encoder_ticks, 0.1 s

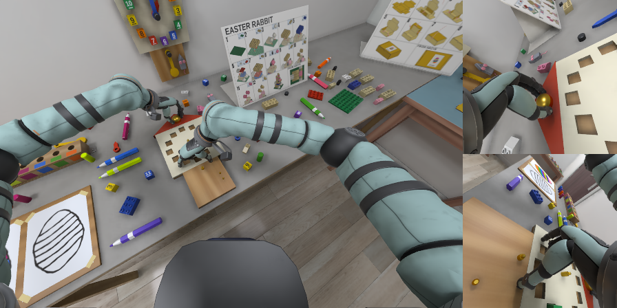R joints 79 23 -63 93 100 -72 -2, 430 120 785, 0 1 -100, -18 98 1, 61, tips 13 -11 102, 13 87 104, 5 37 62. L joints 68 63 -55 93 86 -59 32, 619 212 791, -2 -3 -100, -87 50 0, 26, tips 12 -20 104, 20 -58 105, 5 -59 105. Torso joints 145. Base. Head 0 45. Camera 203 1 1237, 50 0 -87, 0 -100 0
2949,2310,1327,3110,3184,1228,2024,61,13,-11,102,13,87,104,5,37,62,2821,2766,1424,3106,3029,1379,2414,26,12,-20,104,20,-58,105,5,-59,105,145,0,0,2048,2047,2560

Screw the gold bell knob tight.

2940,2307,1321,3104,3173,1232,2019,46,16,-6,103,13,74,107,5,36,62,2826,2720,1471,2961,3346,1296,1913,11,13,-31,101,19,-51,103,5,-52,103,144,0,0,2048,2046,2561
